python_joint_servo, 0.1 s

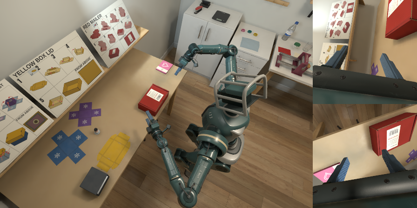R joints 136 57 -116 103 -59 74 44, 465 -220 1001, 25 35 -91, -3 94 35, 80. L joints 69 92 -71 134 10 -8 -12, 467 234 986, 82 -57 -7, -4 5 -100, 80. Torso joints 235. Base. Camera 204 707 1957, 23 -50 -83, -87 -49 6
right.servo_j([2.374, 0.992, -2.020, 1.802, -1.023, 1.286, 0.759])
right.gripper.move(0.080)
left.servo_j([1.198, 1.600, -1.246, 2.335, 0.171, -0.132, -0.210])
left.gripper.move(0.080)
torso.move(0.235)
base.move(0.000, 0.000, 0.000)

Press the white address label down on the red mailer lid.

finish()
